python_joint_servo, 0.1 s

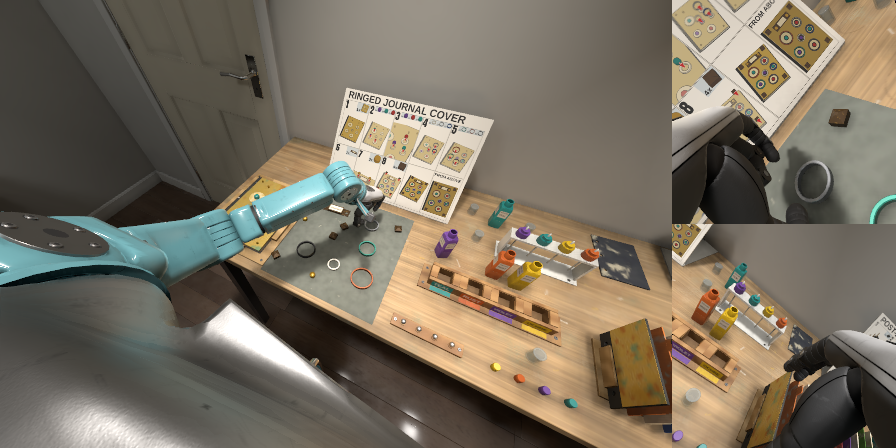R joints 18 53 -3 140 45 -97 39, 400 -304 229, 0 0 -100, 100 0 0, 96, tips 15 -12 123, 21 106 124, 4 106 125. L joints 36 30 -36 87 27 -62 23, 564 232 39, 0 0 -100, -99 14 0, 30, tips 16 -16 107, 16 -79 107, 6 -44 74. Torso joints 350. Base. Head 34 51. Camera 117 42 598, 52 35 -78, 56 -83 0
right.servo_j([0.321, 0.927, -0.059, 2.435, 0.791, -1.700, 0.688])
right.gripper.move(0.096)
right.move_thumb(0.015, -0.012, 0.123)
right.move_index(0.021, 0.106, 0.124)
right.move_middle(0.004, 0.106, 0.125)
left.servo_j([0.621, 0.531, -0.623, 1.511, 0.474, -1.077, 0.408])
left.gripper.move(0.030)
left.move_thumb(0.016, -0.016, 0.107)
left.move_index(0.016, -0.079, 0.107)
left.move_middle(0.006, -0.044, 0.074)
torso.move(0.350)
base.move(0.000, 0.000, 0.000)
head.move(0.594, 0.889)

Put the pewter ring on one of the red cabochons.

right.servo_j([0.320, 0.926, -0.058, 2.436, 0.792, -1.700, 0.689])
left.servo_j([0.634, 0.479, -0.642, 1.434, 0.438, -1.032, 0.407])
left.move_middle(0.006, -0.044, 0.075)
